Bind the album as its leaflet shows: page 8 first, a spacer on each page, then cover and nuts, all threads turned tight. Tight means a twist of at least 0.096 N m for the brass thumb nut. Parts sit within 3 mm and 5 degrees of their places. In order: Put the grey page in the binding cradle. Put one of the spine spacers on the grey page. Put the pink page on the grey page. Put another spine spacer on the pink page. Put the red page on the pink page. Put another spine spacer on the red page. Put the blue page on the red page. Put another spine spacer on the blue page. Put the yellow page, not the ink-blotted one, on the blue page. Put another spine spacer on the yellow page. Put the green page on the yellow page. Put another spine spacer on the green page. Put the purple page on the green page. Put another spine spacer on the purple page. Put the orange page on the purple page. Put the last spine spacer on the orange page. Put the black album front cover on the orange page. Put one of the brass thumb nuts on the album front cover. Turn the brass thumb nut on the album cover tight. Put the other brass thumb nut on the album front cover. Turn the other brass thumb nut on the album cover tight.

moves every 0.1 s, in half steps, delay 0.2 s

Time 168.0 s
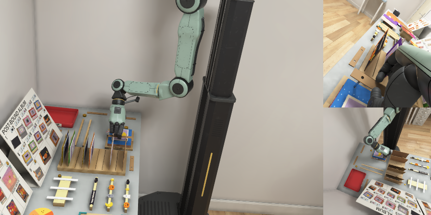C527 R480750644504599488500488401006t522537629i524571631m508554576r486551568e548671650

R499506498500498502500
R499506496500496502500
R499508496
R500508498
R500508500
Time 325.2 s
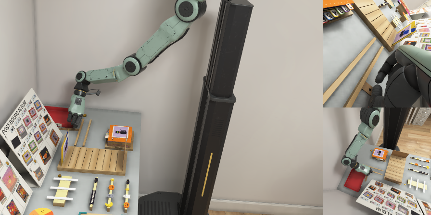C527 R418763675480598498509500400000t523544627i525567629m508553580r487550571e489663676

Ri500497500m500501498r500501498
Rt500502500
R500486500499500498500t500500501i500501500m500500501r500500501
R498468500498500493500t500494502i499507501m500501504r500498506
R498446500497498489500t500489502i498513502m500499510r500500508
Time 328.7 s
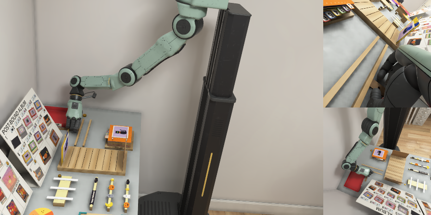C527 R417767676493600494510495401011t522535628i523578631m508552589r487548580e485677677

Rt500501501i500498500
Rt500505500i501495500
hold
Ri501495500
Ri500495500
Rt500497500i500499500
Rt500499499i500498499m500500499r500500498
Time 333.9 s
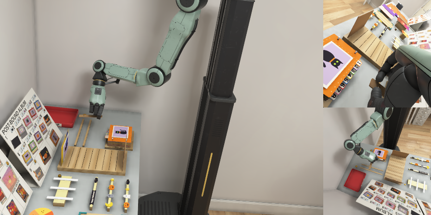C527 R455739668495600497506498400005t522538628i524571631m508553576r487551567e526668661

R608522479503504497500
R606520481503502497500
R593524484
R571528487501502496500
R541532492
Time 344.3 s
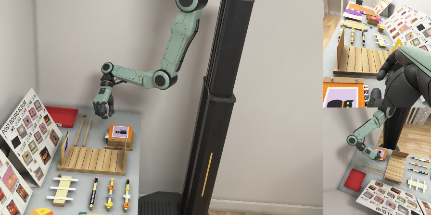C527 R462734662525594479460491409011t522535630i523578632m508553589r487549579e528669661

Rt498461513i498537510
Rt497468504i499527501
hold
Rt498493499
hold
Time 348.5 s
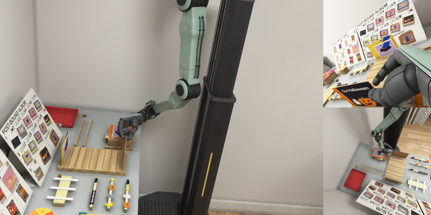C527 R489741630502535406400496497001t520542649i521571650m508553590r487549580e556669636

R501504488
R501502496
hold
hold
Rt500502500i500498500
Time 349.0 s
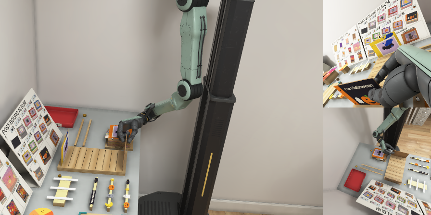C527 R489742627502534406400496497001t520542649i521571650m508553590r487549580e557668636

Rt500505500i501494500
Rt500505500
Rt500505500i501494500
Rt500505500i500497500
Rt500501500i500497499
R500498500t501511496i502487495m500500498r500500498
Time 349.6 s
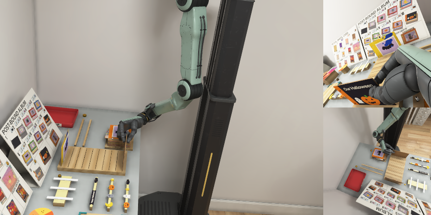C527 R489742627501535406400496497000t520547649i522566651m508553590r487549580e557668636

R500484500t502521490i504476489m500499496r500500496
R499466504497502497500t504529487i506469485
R501450521488510491500t503528487i505471485m500500496r500500496
R501442539479516485500m501500496r500500497
R495442561477518478500t505527488m501500496r500500497
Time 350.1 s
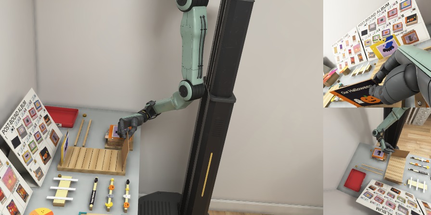C527 R489733631498529404400501502000t518549648i523563650m508552585r487549575e559668632

R491448578480516474500t506527488m500500496r500500497
R484462597488508472500
R479480610496502472500i506472486m500500496r500501497
R476490616503498470500
R473496609505498464500t507527488m500501497r500501497
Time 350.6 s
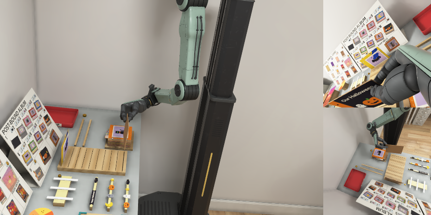C527 R486723652493520402404524512000t518549648i522563650m508552580r487549571e551669637

R471506585507498454500
R469514560509498449500m500501498r500501498
R472520538511498445500
R473524524511498445500
R475524519511498445500
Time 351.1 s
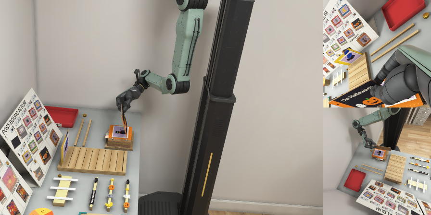C527 R479725674505526404423563513000t518549648i522563650m508553576r487551568e543670655

R475524519511498445500
R475526517511498445500
R478528515509498445500
R483530512509498447500
R488532507511498447500
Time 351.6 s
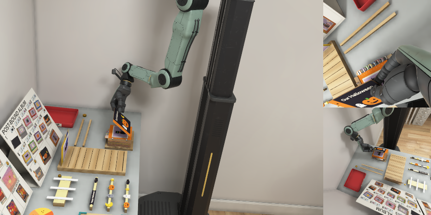C527 R473733679522527406466592518000t518549648i522563650m508553576r487551568e531668667

R493532502510498449500
R496532501510498453500
R498526500510498461500t508527488m500501500r500501500
R500518500507498473500
R500508500505498487500
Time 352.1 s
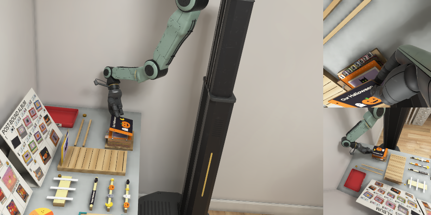C527 R471741680535521409510596526000t518549648i522563650m508554576r487551568e513662677

hold
hold
R500500498509502496500
R500500500518506492500
R500500500520506493500
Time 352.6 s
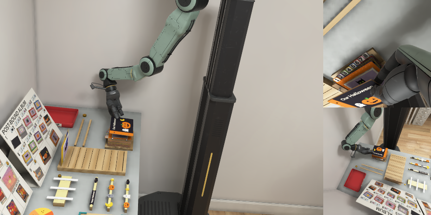C527 R471742680536523410517594530000t518549648i522563650m508554576r487552568e511661677

R500500498518506494500
R500500498512504495500
hold
R500500502498500500500t509528488i506472487
hold
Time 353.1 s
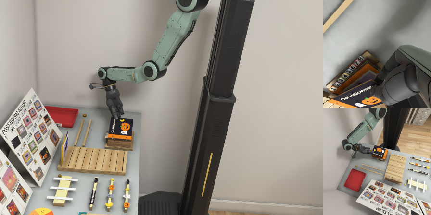C527 R471743680534533412524588542000t518549648i522563650m508554576r487552568e514663673

R500500500
hold
R500502498500498500500
R498504500
R498506500
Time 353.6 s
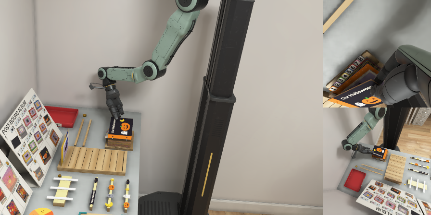C527 R471743680535532412523588541000t519549648i522563650m508554576r487552568e514663673

R500506500
R500504498
R501504496
R501504496
R499504496
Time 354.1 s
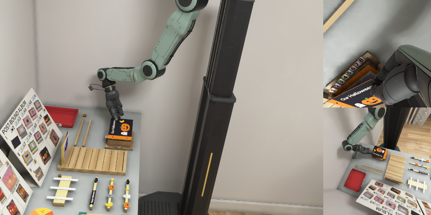C527 R471745679535532412523588541000t519549648i522563650m508554576r487552568e513663673

R498502500
R498502501
R499502504
R501502504
R500504502
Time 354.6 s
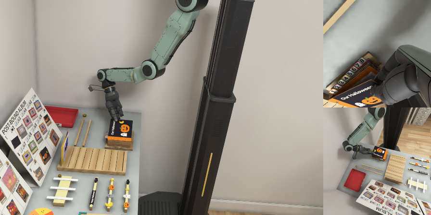C527 R471746679535532412523588541000t519549648i522563650m508554576r487552568e512663674

R500504500
R500504500
R500504498t510528487
R500502498
hold
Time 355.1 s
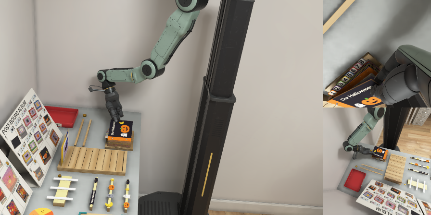C527 R471747679535532412523588541000t519549648i522563650m508554576r487552568e512662674

hold
Rt508521491i504479490
R500500502498500500500t502507498i501492498
Rt500499500i500501500
R500502500498500500500
R502502500498500501500t501500500i500502500
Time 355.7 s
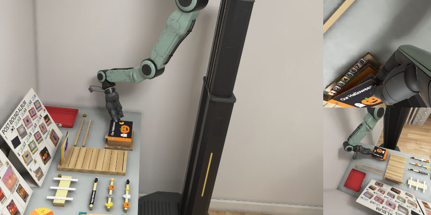C527 R471747679535531412523588540000t518546648i522564651m508554576r487552568e511662675

R502500500498500501500t501501499i499506501
R500500500498500500500t501500499i498509501
R500500502t501496499i498513500m500499504r500499503
R498500510498500500500t502495500i498515499m500498508r500497507
R495498519i499508499m500498509r500497508
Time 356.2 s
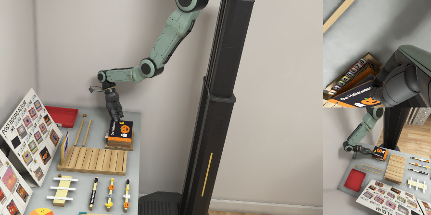C527 R471747679535530411523589539000t518545648i521569652m508554577r487551568e511662676

R496498526t500499501i500499499m500498505r500498507
R495498528502498500500t500500501i501495500m500499504r500500505
R490490522505490503500m500500503
R488480514509480504500i500498500r500500502
R483470504515468508500i500499500m500501502
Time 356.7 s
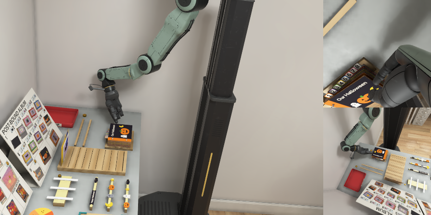C527 R469745686539532413520589541002t519541649i521572650m508551587r487549579e507659680

R481464495516458510500m500501502
R485466484515454514500
R491472477515454516500
R496476474514452518500
R496478472512452517500
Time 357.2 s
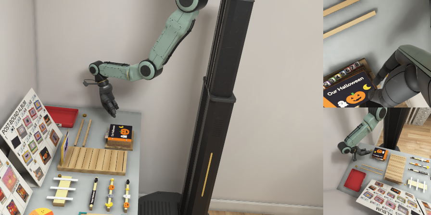C527 R467738685561548438492582556002t519541649i521572650m508552589r487548579e512663668

R498482473510456517500
R498482475511458515500
R498486481509468513500
R501492488504478507500
R501496494501490502500
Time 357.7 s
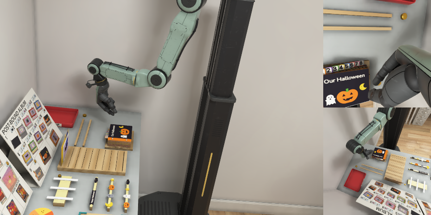C527 R466733680571565472457571555002t519541649i521572650m508552589r487548579e523668658

hold
R498500500500500500500
hold
hold
Rt500495501i499508502
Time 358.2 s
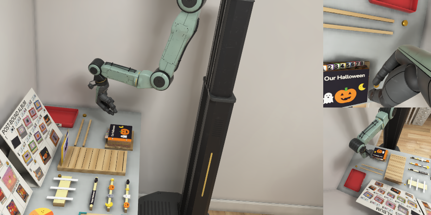C527 R466733680571566476453570554002t519541649i521572650m508552589r487548579e524668657

Rt499479503i498525503
Rt500463502i498541500
Rt500454498i499540497
Rt501466496i500529495
hold
Rt500493498
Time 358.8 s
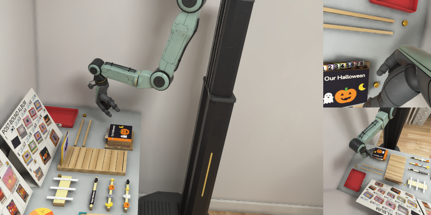C527 R466733680571566476453570554066t519499650i519616651m508553589r487548579e524668657

hold
Rt500504501i500499500
R504504501499496504500t500508501i500495501
R507508504502490509500t500511501i500493500
R515514508504484516500t500511500i500493499
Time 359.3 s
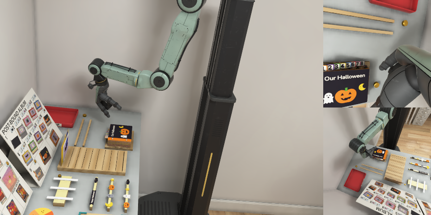C527 R466733680571567477452570553074t520491648i520617651m508553589r487548579e525668657

R518518511505478522500t500511500i500495499
R523524514504474528500t500511500i500494499
R525526516503470530500t500509499i500492500
R527528517503468530500t500510493i500490496
R526528519503470532500t501511485i500489490
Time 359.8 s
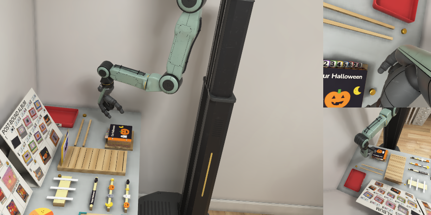C527 R471739684558581494428555541052t520509649i520606650m508553589r487548579e542670652

R526528519500470533500t501510483i501490485
R527528517498468533500t501506488i502491485
R525526516497470530500t501505493i502491490
R523524516495474528500t501507497i502491496
R520524517494476525500t501504499i501497499
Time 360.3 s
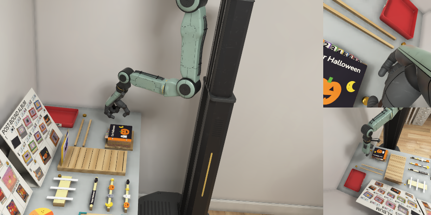C527 R476747689535594506407533518030t521522631i521590633m508553589r487548579e560669642

R520524517492476523500t500501500i500497500
R520522517493478521500i500498500
R522524518493478521500t500502500
R522526520493476521500t500501500
R518522519493478519500t501504499i501497499m500500499r500500499
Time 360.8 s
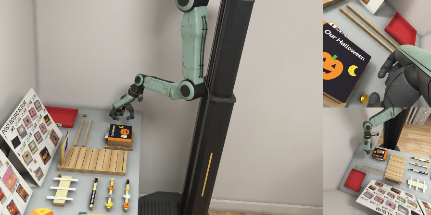C527 R481753693511599504401511495022t522526629i523582631m508553589r487548579e558668635

R513516514493484513500t500501500i500501500m499500500r500500501
R506510508496492507500t500501500i500499500r500500501
Rt500501500i500501500m500500501r500500501
R502500499
Ri500501500
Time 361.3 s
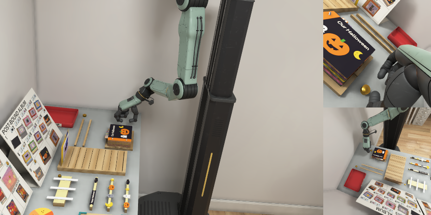C527 R484758697496600499402496480018t522529629i523581630m508552589r487548580e552669638

hold
R500508498
R504520493
R504528491500498500500
R504528493
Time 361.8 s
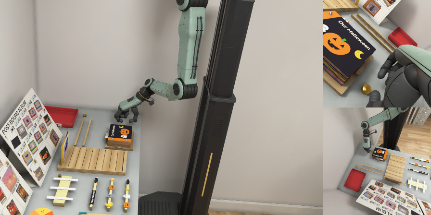C527 R484759696497600500402497480018t522530628i523582630m508553590r487548580e552669638

R501524496
R500522500
R500516502
hold
hold
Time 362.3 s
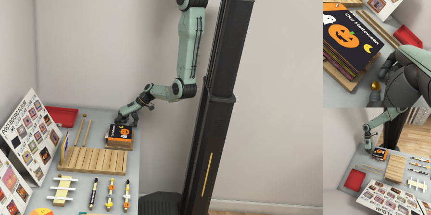C527 R485767695497600499402497479018t522530628i523582630m508553590r487548580e551670640

hold
Rt500502500i500498500
Rt500505500i500495500
hold
Ri501495500
Ri501495500
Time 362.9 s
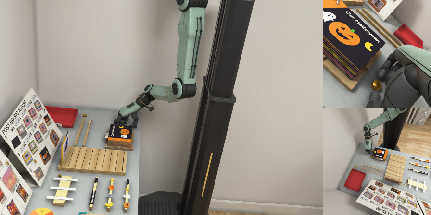C527 R485767695497600499402497479013t522533628i523579630m508553590r487548580e551670640

Rt500501500i501495500
Rt500502500i500495500
Rt500499500i500499500
R500502500t500502499i500498499m500500498r500500498
R500504498t501504498i501496498m500499496r500500496
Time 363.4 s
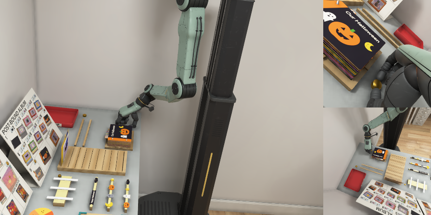C527 R485767695497600499402497479008t522536629i524573631m508553590r487548580e551670640

R500504498t501505498i501496498
R500504500t501506498i501494498m500500496r500500496
R500504500m500500496r500500497
Rt500505499m500500496r500500497
Rm500500496r500500497
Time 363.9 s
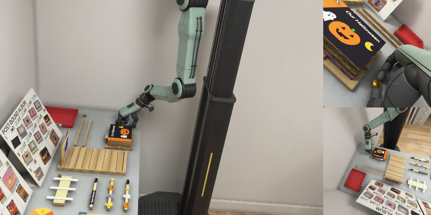C527 R484767695497600499402497479006t523537628i524573630m508552585r487548575e551670640

hold
Rm500500496r500501497
hold
Rm500501497r500501497
hold
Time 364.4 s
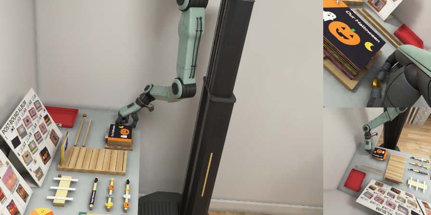C527 R484767695497600499402497479006t523537628i524572630m508552579r487549571e551670640

Rm500501498r500501498
R500502500
R500492500m500501499r500502499
R500476498
R497452495500496500500
R490434489500486500500
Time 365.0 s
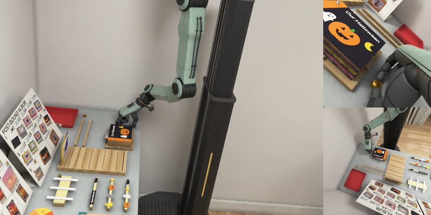C527 R485765695497600499402497479007t522537628i524573630m508554576r487551568e551669639

R478426474500468500500
R465426458498452500500
R460434455498444500500
R458448455498442500500
R458466453498440501500
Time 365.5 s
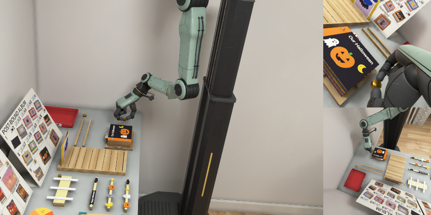C527 R479747688497600499412497453007t522537628i524573631m508554576r487552567e553669640

R460482453498440501500
R460494453498442500500
R460498455496442499500
R460500455496442499500
R461500456498442501500
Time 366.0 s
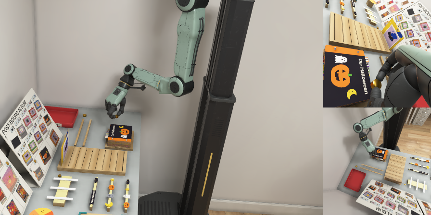C527 R467740674499600499455498410007t522537628i524573631m508554576r487552567e544670652

R460498455498442501500
R458498453498442500500
R459498451498444500500
R460498453498448500500
R468498463498460500500
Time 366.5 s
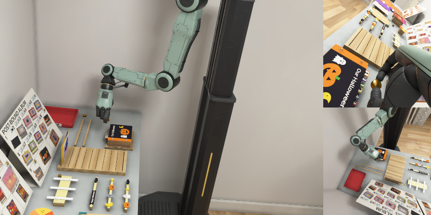C527 R457740662500600498504498400007t522537628i524573631m508554576r487552567e526668660

R477500476498474500500
R491500487498486500500
hold
R500498500
hold
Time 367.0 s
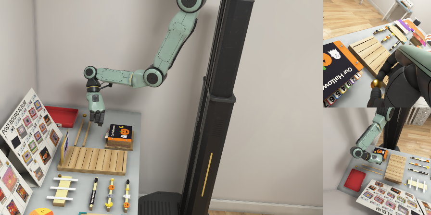C527 R451740655502600497532497405007t522537628i524573631m508554576r487552567e516666660

B499500500
B491500500
B478500500
B465500500
B457500500
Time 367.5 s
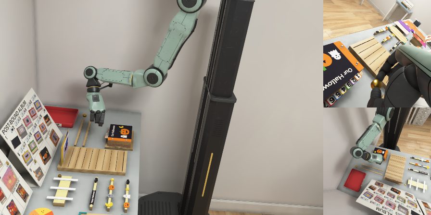C527 R454741655502600497531497405007t522537628i524573631m508554576r487552567e520666660

B453500500
R502500500500500502500 B454500500
B460500500
B471500500
B485500500
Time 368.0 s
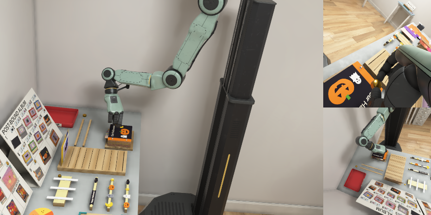C527 R480740656500600497532497405007t522537628i524573631m508554576r487552567e545666661

hold
hold
hold
hold
hold
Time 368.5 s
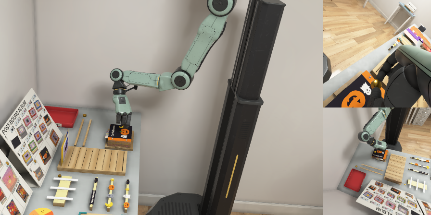C527 R483741656501600497531497405007t522537628i524573631m508554576r487552567e549666661

R494500490500490500500
R482506481500476500500
R470508470500462500500
R466510461500454500500
R465510458500448500500
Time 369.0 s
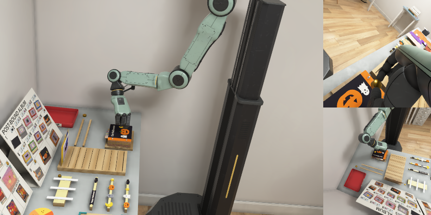C527 R480742652501600497548497412007t522537628i524573631m508554576r487552567e541664661

R467510459500448500500
R468510461500454500500
R471510466500462500500
R476512473500470500500
R487522484500482500500
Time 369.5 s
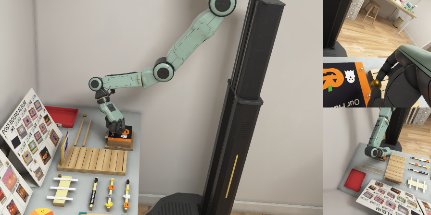C527 R471745641503600498582497442007t522537628i524573631m508554576r487552567e519652654

R497528495
R500518500
hold
hold
hold
